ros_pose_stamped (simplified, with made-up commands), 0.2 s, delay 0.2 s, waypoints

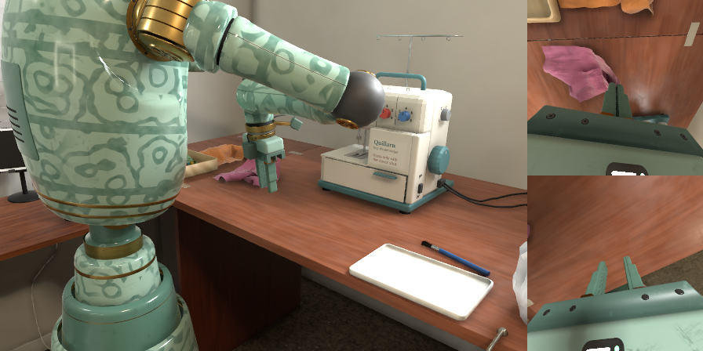R 330 -135 83, 14 -2 -99, -11 -99 1, 30. L 558 174 154, 8 -1 -100, 99 -9 8, 2. Base. Camera -243 -908 416, 56 77 -31, 81 -59 0
right_pose: {position: {x: 0.3298, y: -0.1345, z: 0.0833}, orientation: {x: 0.996, y: -0.053, z: 0.069, w: 0.008}}
right_gripper: {position: 0.0303}
left_pose: {position: {x: 0.5580, y: 0.1740, z: 0.1542}, orientation: {x: 0.738, y: 0.674, z: 0.026, w: 0.028}}
left_gripper: {position: 0.0016}
base: {forward: 0.0000, left: 0.0000, turn_left: 0.000}

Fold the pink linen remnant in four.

right_pose: {position: {x: 0.3297, y: -0.1348, z: 0.0824}, orientation: {x: 0.996, y: -0.053, z: 0.068, w: 0.008}}
left_pose: {position: {x: 0.5600, y: 0.1659, z: 0.1549}, orientation: {x: 0.738, y: 0.674, z: 0.026, w: 0.028}}
left_gripper: {position: 0.0037}
base: {forward: 0.0000, left: 0.0000, turn_left: 0.008}
